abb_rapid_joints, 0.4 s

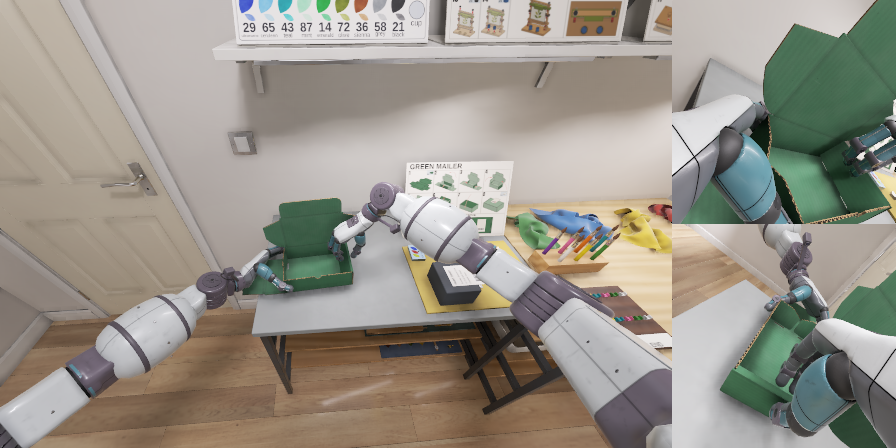R joints 61 33 -53 83 85 -73 -60, 695 -87 878, 1 1 -100, -6 100 1, 23, tips 22 36 153, 30 80 155, 6 80 154. L joints 39 45 -52 88 131 -19 -8, 680 105 843, -3 -94 -34, -100 2 3, 119, tips 20 23 146, 29 -144 143, 6 -140 149. Torso joints 540. Base. Camera 149 -6 1524, 74 -6 -67, -8 -100 0
T_ROB_R: MoveAbsJ [60.8,32.8,-53.2,83.1,85.4,-73.4,-59.7], vmax, fine, tool0;
T_ROB_R: g_MoveTo 23.2;
T_ROB_R: Set_thumb [21.5,36.3,153.2];
T_ROB_R: Set_index [30.0,80.1,154.6];
T_ROB_R: Set_middle [5.7,79.7,154.1];
T_ROB_L: MoveAbsJ [39.0,45.1,-51.9,87.9,130.7,-18.8,-7.7], vmax, fine, tool0;
T_ROB_L: g_MoveTo 119.0;
T_ROB_L: Set_thumb [19.5,23.5,145.5];
T_ROB_L: Set_index [28.7,-143.7,143.5];
T_ROB_L: Set_middle [5.7,-140.3,149.5];
Set_torso [539.8];
Set_base [0.0,0.0,0.0];

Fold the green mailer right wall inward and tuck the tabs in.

T_ROB_R: MoveAbsJ [61.8,33.9,-52.3,84.6,86.3,-75.2,-58.4], vmax, fine, tool0;
T_ROB_R: g_MoveTo 11.1;
T_ROB_R: Set_thumb [21.6,43.3,153.2];
T_ROB_R: Set_index [30.0,73.7,154.6];
T_ROB_R: Set_middle [5.8,72.8,154.1];
T_ROB_L: MoveAbsJ [38.6,44.8,-51.4,87.7,131.0,-19.2,-8.0], vmax, fine, tool0;
T_ROB_L: Set_thumb [20.2,9.0,150.5];
T_ROB_L: Set_index [27.9,-137.2,146.4];
T_ROB_L: Set_middle [6.1,-132.3,151.4];
